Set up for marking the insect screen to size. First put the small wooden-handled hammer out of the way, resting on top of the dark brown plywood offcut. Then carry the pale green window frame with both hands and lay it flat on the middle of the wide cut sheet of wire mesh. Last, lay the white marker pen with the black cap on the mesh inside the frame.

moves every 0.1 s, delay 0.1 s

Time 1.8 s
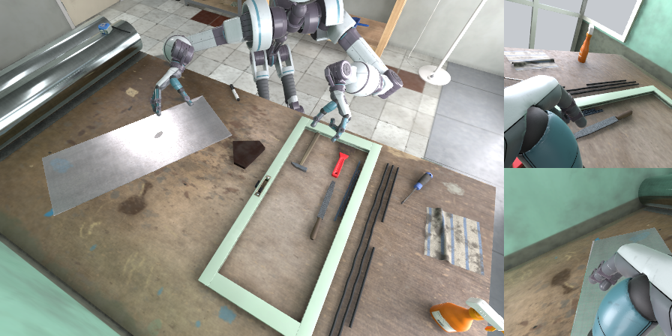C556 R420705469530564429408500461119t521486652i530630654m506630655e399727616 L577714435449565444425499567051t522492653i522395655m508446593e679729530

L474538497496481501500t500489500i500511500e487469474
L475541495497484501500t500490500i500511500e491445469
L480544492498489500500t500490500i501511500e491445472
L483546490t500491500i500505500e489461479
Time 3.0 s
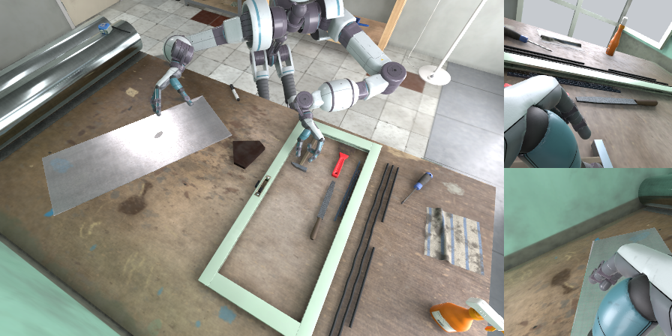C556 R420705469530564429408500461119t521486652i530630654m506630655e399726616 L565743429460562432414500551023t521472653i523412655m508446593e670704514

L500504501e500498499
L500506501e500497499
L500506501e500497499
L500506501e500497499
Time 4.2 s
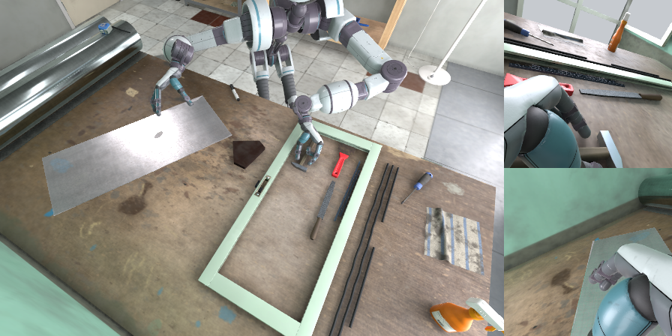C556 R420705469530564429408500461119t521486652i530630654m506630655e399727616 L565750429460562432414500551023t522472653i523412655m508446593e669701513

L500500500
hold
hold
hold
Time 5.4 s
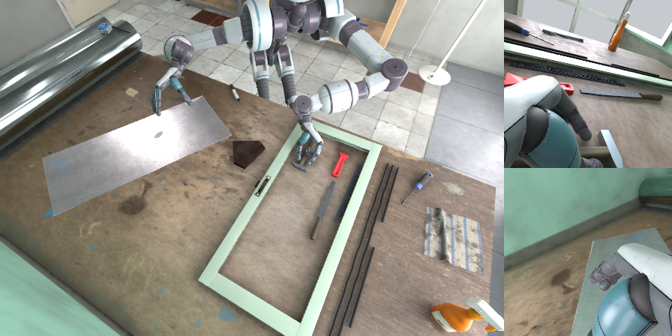C556 R420705469530564429408500461119t521486652i530630654m506630655e399727616 L565750429460562432414500551013t521466653i523419655m508446593e669698512

Lt500496500i501507500
Lt500495500i501506500
Lt500495500i501506500
Lt500501500i501506500
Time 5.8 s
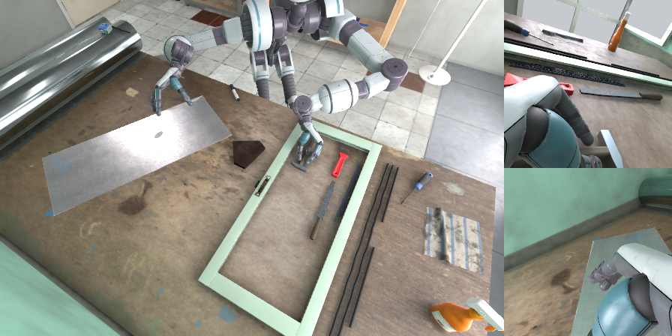C556 R420705469530564429408500461119t521486652i530630654m506630655e399727616 L565750429460562432414500551005t521462654i524427656m508446593e669698512

Lt500496499i500505499
Lt501484495i502515494m500500497
Lt503472491i504524489m500501496
Lt504468488i506528486
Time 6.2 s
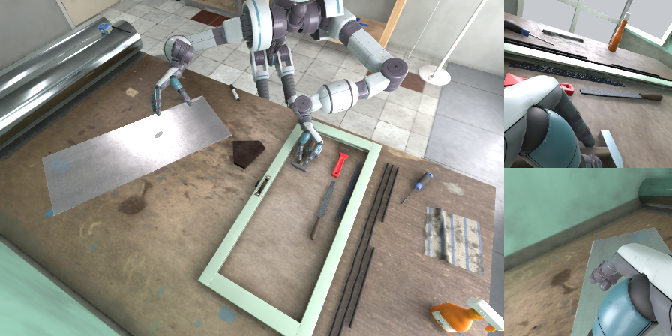C556 R420705469530564429408500461119t521486652i530630654m506630655e399727616 L565750429460562433414500551002t521461653i524430655m508446590e669698512

Lm500500496
Li506529487m501500496
Lm501500496
Lm500500496
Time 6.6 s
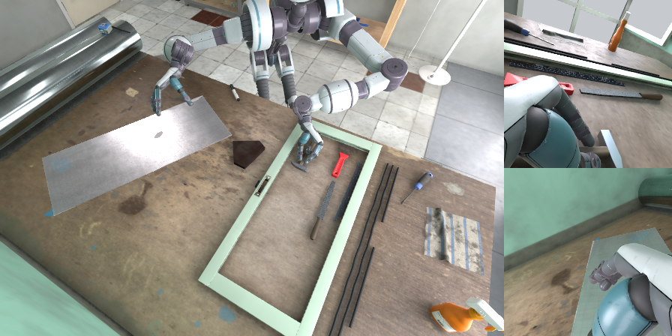C556 R420705469530564429408500461119t521486652i530630654m506630655e399727616 L565750429460562433414500551001t521459653i524429655m509446586e669698512

hold
L500499500m500500496
L500491500
L500480501t504471489m500499497
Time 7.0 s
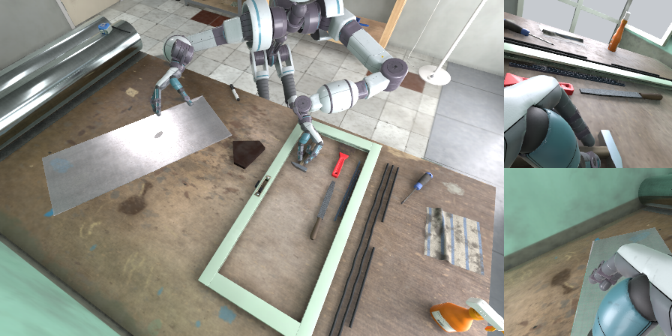C556 R420705469530564429408500461119t521486652i530630654m506630655e399727616 L565749429460562433414500551001t521459653i524429655m509446582e669698512

L497466501
L493457502
L477462503m500499498e483478488
L459477505e465472479
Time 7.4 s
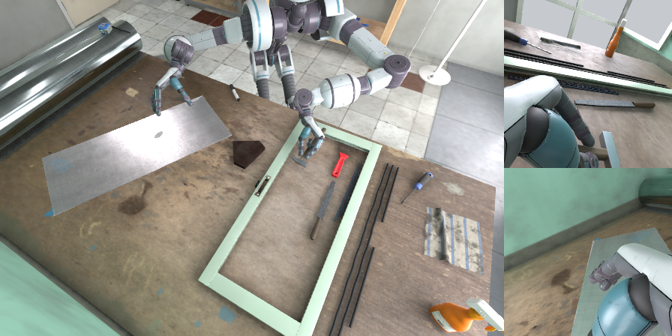C556 R420705469530564429408500461119t521486652i530630654m506630655e399727616 L563735430460562432414500551001t519459652i524429655m509445580e667690510

L446490505e450475474
L443496505
L443500506e446493479
L445500506t508471489e444484482
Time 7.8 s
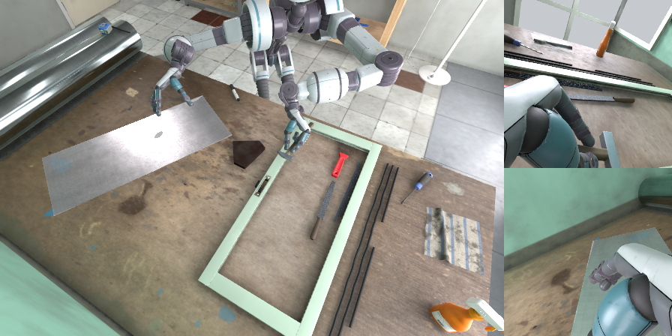C556 R420705469530564429408500461119t521486652i530630654m506630655e399727616 L539732432460562433414500551001t518459652i524429655m509444578e646684501

L444499506499500500500e444486485
L443499507e446504488
L444502507e447516491
L445503506e448514494
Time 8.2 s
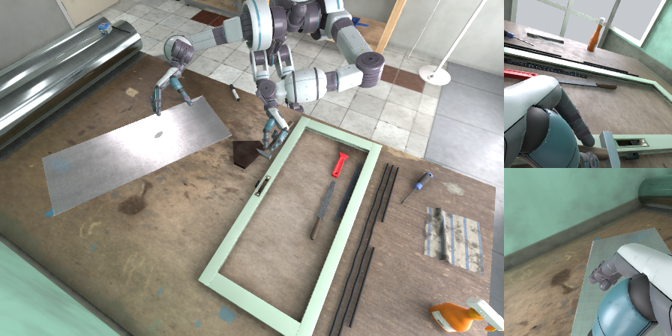C556 R420705469530564429408500461119t521486652i530630654m506630655e399727616 L516732435460562432414500551002t519459652i524429655m509444578e623683496

L451510505e453515497
L459520505e461531500
L475526503e476536502
L490526501e490528503
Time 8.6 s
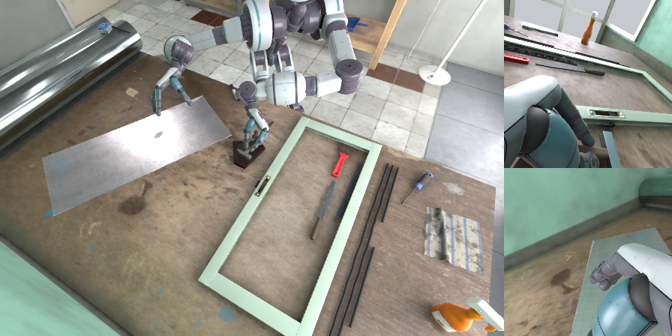C556 R420705469530564429408500461119t521486652i530630654m506630655e399727616 L498739437460562432414500551002t519459653i524429655m509444578e607694496

L500516500e499513502
L501506501t509471489e501505501
Le501501500
L500500500
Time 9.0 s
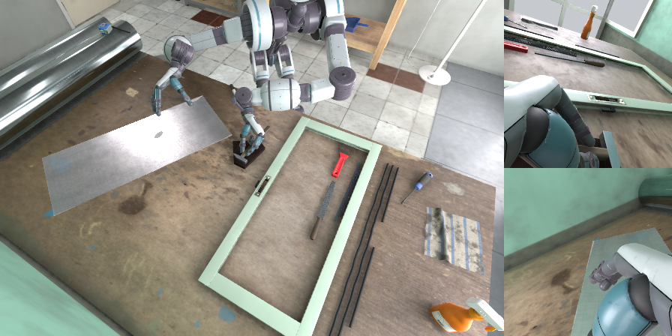C556 R420705469530564429408500461119t521486652i530630654m506630655e399726616 L498743437460562432414500551002t520459653i524429655m509444578e606697496

hold
hold
L500502501
L500504501t506478493i504523491
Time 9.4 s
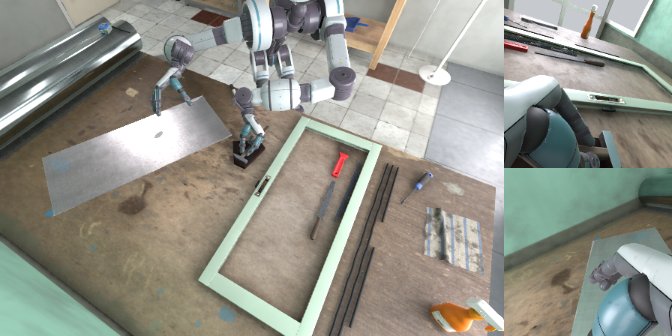C556 R420705469530564429408500461119t521486652i530630654m506630655e399726616 L498743437460562432414500551002t520459653i524429655m509444578e606697496

L500505500t502492498i501508497
L500504499t500501500i500499500
L500502500
Lt500501500
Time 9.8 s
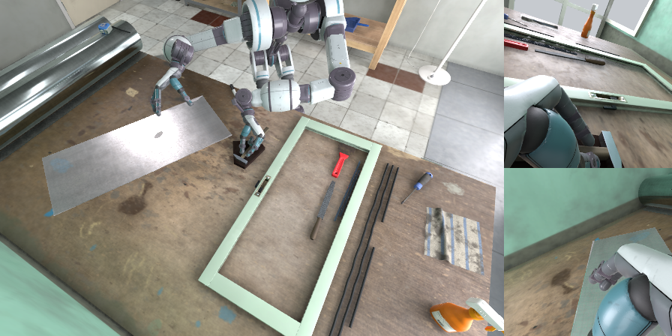C556 R420705469530564429408500461119t521486652i530630654m506630655e399726616 L498745437460561432414500551004t520460653i524427655m509444578e606698496

Lt500501500i500500499
Lt500503500i500498500
Lt500507500i499492499m500502503
Lt500512500i498488499m500501505
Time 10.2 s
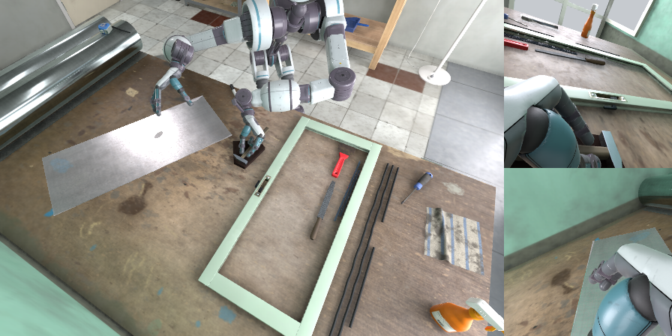C556 R420705469530564429408500461119t521486652i530630654m506630655e399726616 L498745437460561432414500551008t521463653i524424655m509445579e606698496

Lt500515500i498488499m500501510
Lt500513500i499493500
Lt501509500m500500508
Ri499500500m500492500 Lm500500503
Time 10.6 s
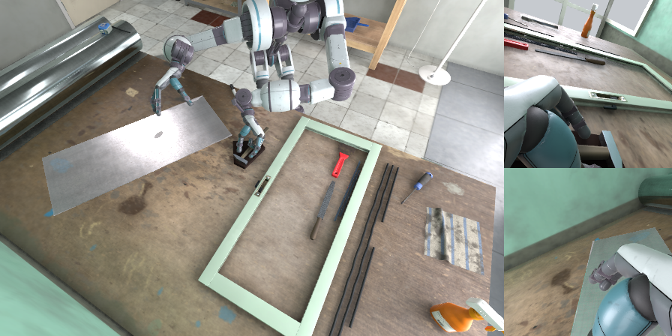C556 R420705469530564429408500461119t521486652i530630654m506630655e399726616 L498745437460562432414500551028t521478653i522412654m509446589e606698496

Ri496500500m500468494 Lt500498500m500500503
Ri493500499m501438471 Lt500494500m500500502
Ri493500499m502435445 Lt500492500
Rm502459451 Lm500500502
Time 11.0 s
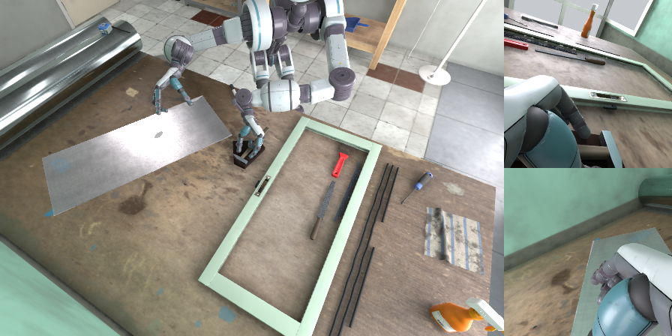C556 R420705469530564429408500461088t521486652i523629653m507561615e399726616 L498745437460562432414500551023t522473653i522412654m509446592e606698496

hold
Rm501497491
Rm501499493
hold
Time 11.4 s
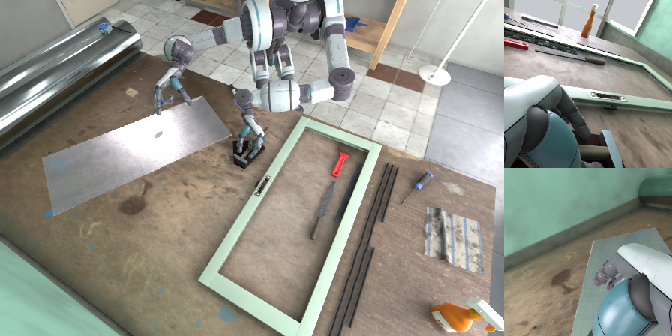C556 R420705469530564429408500461085t521486652i522629653m509554595e399726616 L498745437460562432414500551022t522471653i522412654m509446593e606698496

hold
hold
hold
R505502491499498505500t500501500i500495501 L500490500
R511503481497495510500t500504501i500489502 L501478500
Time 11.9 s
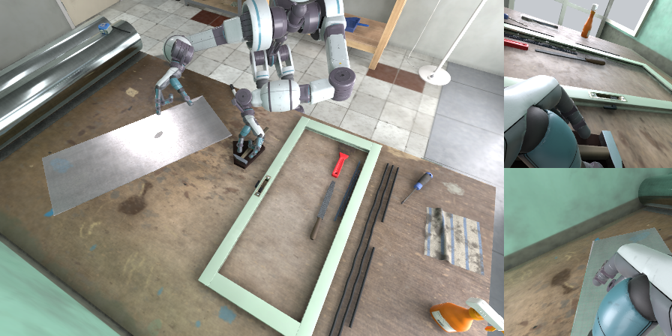C556 R420705469530564429408499461085t521486652i522629653m509554593e399726615 L498745437460562432414500551022t522471653i522412654m509446593e606698496

R517504471496492516500t500507502i500487502 L506465499
R521506465495490520500t500509501i500487501e490486479 L514461498t500503500i500497500
R524506460494488522500t500511500i500488500e489482474 L533467495501500500500t499507500i499493500
R526507457494487524500t500511500i500489500e488481471 L550481492t499510500i499490500
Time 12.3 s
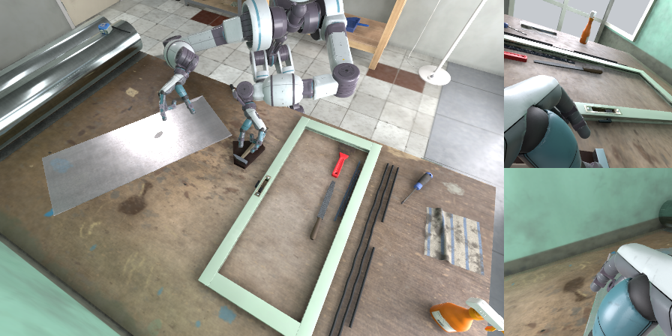C556 R427707456522567429417475450069t522495654i522614655m509554593e395720606 L502731437460562432414500551024t522473653i522411654m509446593e614689495

R527507456495487524500t500510500i500496500e489479465 L562491489t500511500i499489500e558483505
R527507455496486525500t500510500i500496500e490476462 L563496489501500499500t500510500i500491500e554459507
R525507456497486524500t500506500i499500500e491474460 L563496490i500494500e552452511
R524507457497486524500t500505500i500491500m500500499e493472458 L563496491e553468515
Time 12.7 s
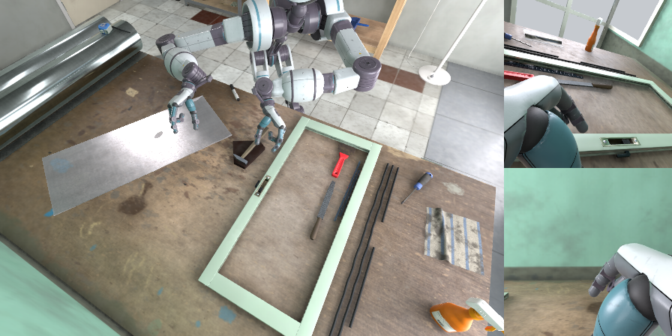C556 R438710436511569429445444437051t522508653i522605655m509554593e390710591 L530727432460562432414501551043t521486653i521398654m509446593e636676498

R526507457498486524500t500499500i500499500m499500500e495470456 L564499491
R527507455498486525500t500502500i500499500m500500501e497467454 L564499489502499500500
R527508455499486525500t500505500i500497500m500500501 L563498489
R525508456500486524500t500515499i501486499m500500497 L562498491
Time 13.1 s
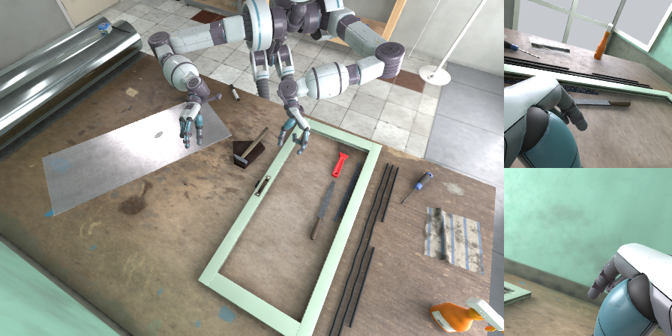C556 R448714418500570429481430431048t522510653i521602655m508554593e389697572 L556726428461563433414500550045t521487653i521397654m509446593e659672506

R525507456501486524500t500501500i500501500m500500499 L562498491
R526506456502486524500t500498500 L563499491501500499500
R527507455503486524500m500500502 L564499490e545494532
R526507455504486524500 L563498490e542493533
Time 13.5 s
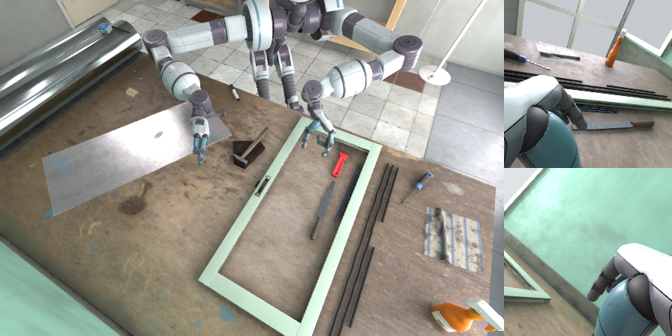C556 R457716402491571430514431429044t522514653i521602655m508554592e393683551 L578726424462564434413500550045t521487653i521397654m509446593e680671518

R526507455504486524500 L562497491e541494535
R526507456505486524500 L563498491501500500500
R527506456506486523500e530464449 L564498490
R526506456507486523500 L562500490
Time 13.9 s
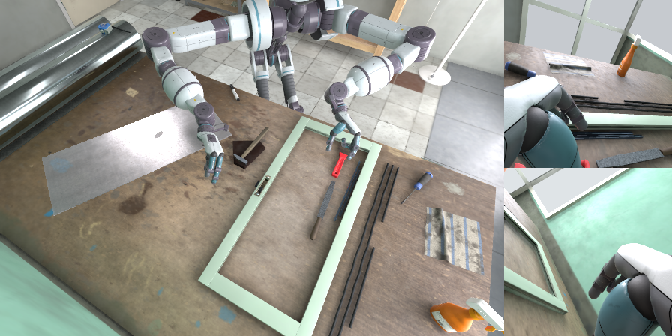C556 R467719384480570432550447431046t522513653i521603655m508554593e403669529 L604725420462565434414500550045t521487653i521397654m509446593e696670533

R524507459507487521500 L557504490
R522505462507488520500e546453455 L551507489e519503525
R520506467507489518500e550453458 L541513490500500499500
R518505470506491515500e555451462 L526518490
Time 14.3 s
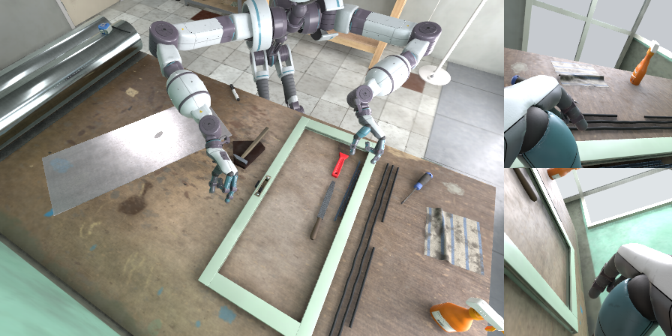C556 R476722367471569434574473439046t522513653i521603655m508554593e421650510 L627727415462565434414500550045t521487653i521397654m509446593e704671543

R516505473506492514500e561451465 L515523490
R515508472506493513500e569458464 L509524491
R517512464505494511500 L504522492
R518518459504495509500 L499520494
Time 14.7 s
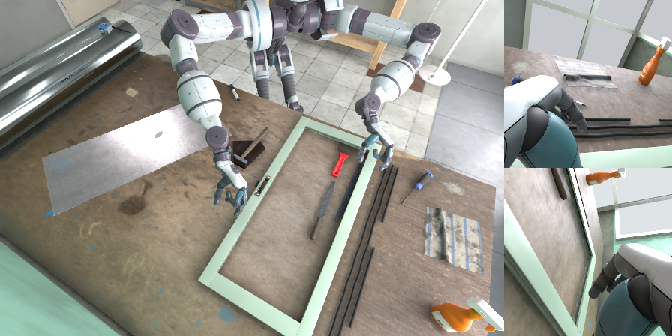C556 R483726353465568436585495448046t522512653i521603655m508554593e448635494 L633737411462565435414500551045t521487653i521397654m509446593e704676542

R516528461502497506500 L498513496
R509536468
R500536480
R496527489 L498498500
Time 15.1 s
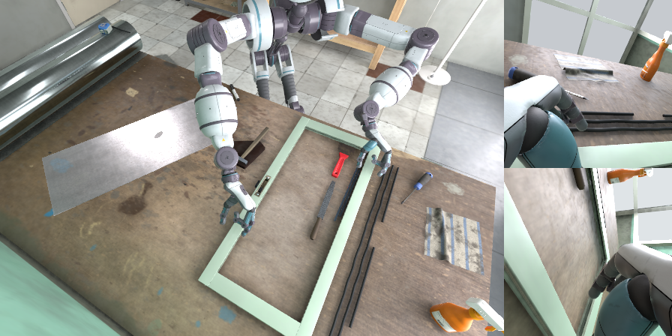C556 R488737340463568437587501450046t522512653i521603655m508554593e466643481 L633741410462565435414500550045t521487653i521397654m509446593e704678541

R496515497
hold
R499501501
L501500501
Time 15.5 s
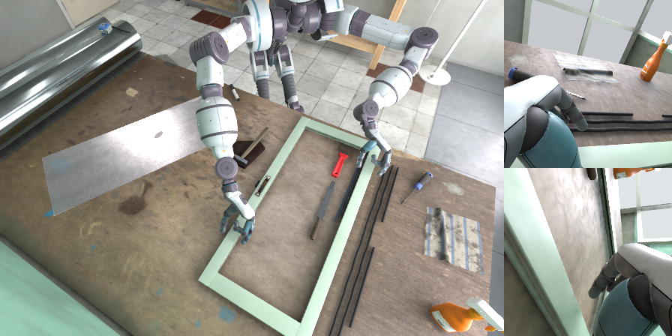C556 R487742338463568436587500450046t522512653i521603655m508554593e465647480 L633740410462565434414501550045t521487653i521397654m509446593e703678541

L500501500
R500503500 L500502500
R500504500 L500503500
R500506500 L501504500
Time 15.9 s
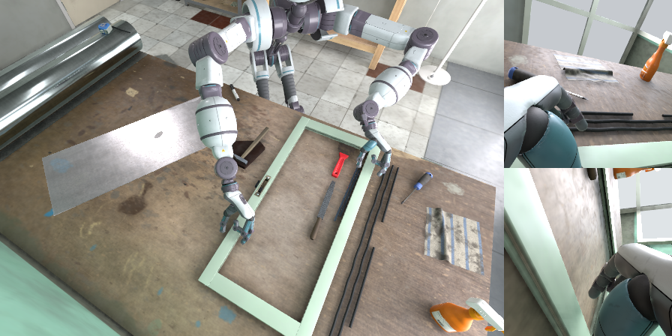C556 R487743338463568436587500450046t522512653i521603655m508554593e464648480 L633741410462565434414501550045t521487653i521397654m509446593e703678541

R499505500 L500505500
R500505500 L500505500
R500504500 L500504500
R501505500 L500504500
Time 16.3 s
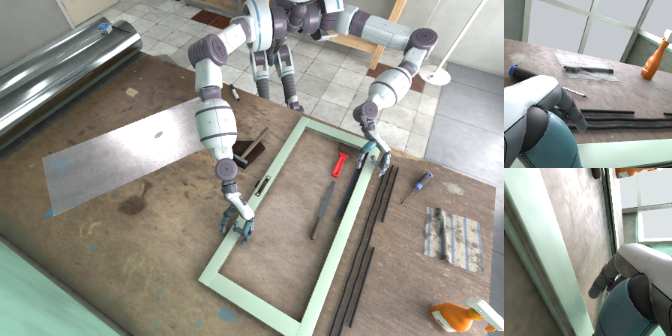C556 R487745338463568436587500450046t522512653i521603655m508554593e463650480 L633743410462565435414501550045t521487653i521397654m509446593e703680541

R500505500 L500504500
R500506500 L500504500
R500505500 L500504500
R500505500 L500504500
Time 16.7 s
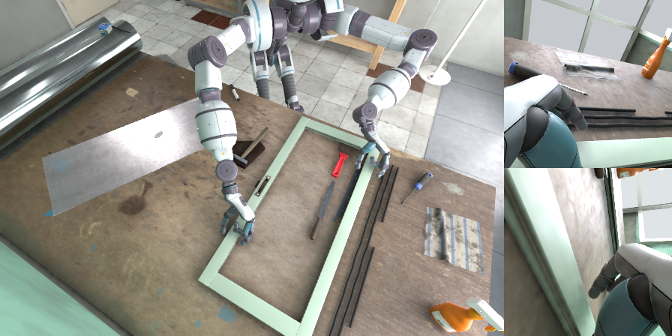C556 R487747338463568436587500450046t522512653i521603655m508554593e463652480 L633745410462565434414501550045t521487653i521397654m509446593e703681541

R500504499 L500504500
R499505500 L500505500
R500505500 L500505500
R500506500 L500505500
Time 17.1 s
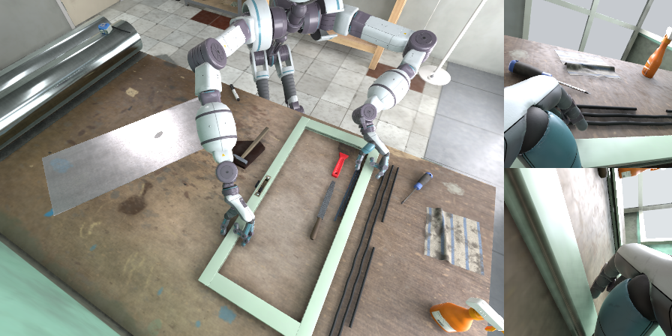C556 R487749338463568436587500450046t521512653i521603655m508554593e462654480 L633746410462565434414501550045t521487653i521397654m509446593e703682540

R500500500 L500500500
Rt501501500
hold
hold
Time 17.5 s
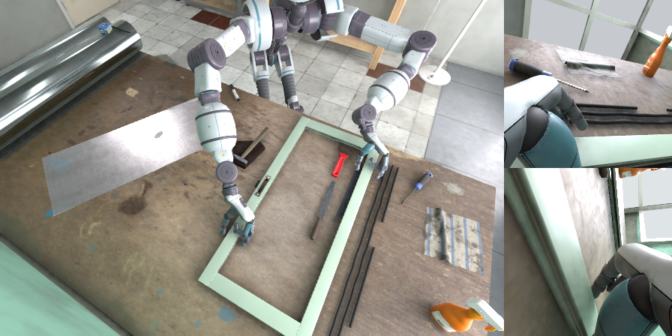C556 R487749338463568436587500450046t521512653i521603655m508554593e462654480 L633747410462565434414501550045t521487653i521397654m509446593e703682540

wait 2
Rt500501500i500499500 Lt500497500i500501500
Rt500504500i500496500 L500501500
Rt501510500i501491500m500500499 L500503500t501491500i501507500m500500498
Rt501522498i502479498m500500496 L500505500t500498500i500502500m500499500
Rt502529495i503472495 L500500500t500496500i500504500
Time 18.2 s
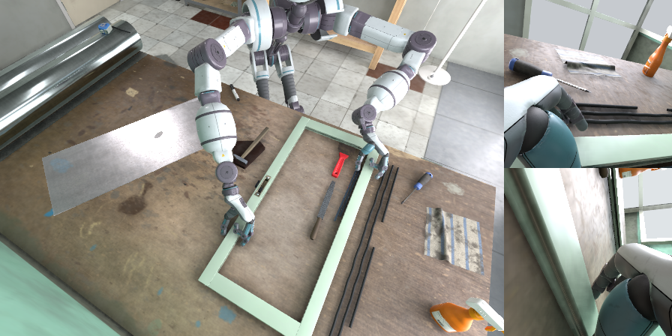C556 R487749338463568436587500450037t521518653i522598655m508554593e462654480 L633747410462565434414501550038t522482653i522401655m509446592e703682540

Rt501520497i502481497m500500496 Lt500502500i500499500m500500501
Rt502519496i502486497m500500496
Ri502486497m500500496 Li500499500
Rt502520496i502485497m500500496
